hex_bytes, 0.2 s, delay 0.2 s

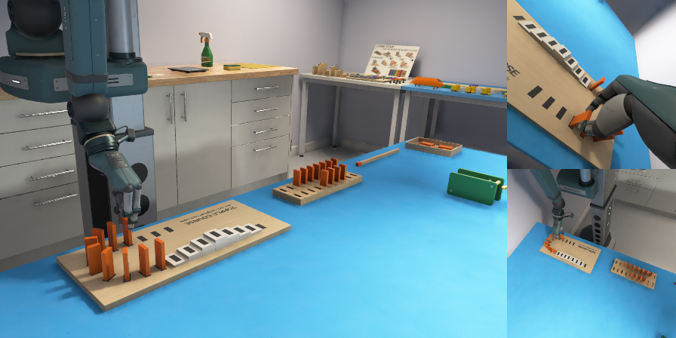R -243 369 780, -3 100 -3, 68 0 -73, 9, tips 15 29 125, 15 62 125, 6 43 69. Base. Camera 433, 1 31 95, 100 -2 0

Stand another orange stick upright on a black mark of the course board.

800800800800800800D877FF7C18017FE83C7FF800800800800800800
